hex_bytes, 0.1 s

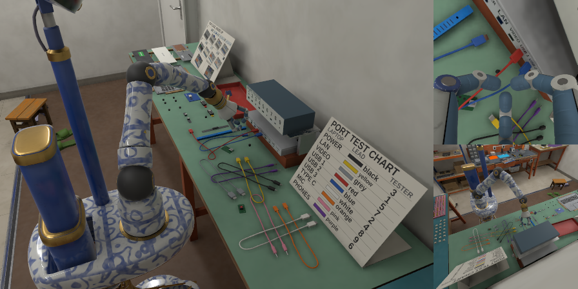R 84 813 1310, 57 80 19, 62 -26 -74, 16, tips 0 -16 133, 14 8 132, -14 8 133. Base. Camera 1722, -2 57 82, 100 3 0

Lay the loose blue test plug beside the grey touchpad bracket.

800800800800800800E398008008008008008008008008007F4850805
